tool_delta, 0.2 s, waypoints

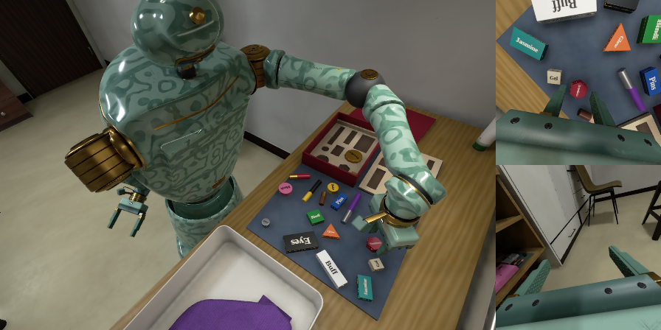R -591 870 467, -33 28 -90, -93 4 36, 110. L 262 589 258, 0 100 0, -6 0 100, 46. Base. Camera 1367, -7 74 66, 100 9 0

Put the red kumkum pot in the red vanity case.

R500500500 L500500514500500498500 B500500500
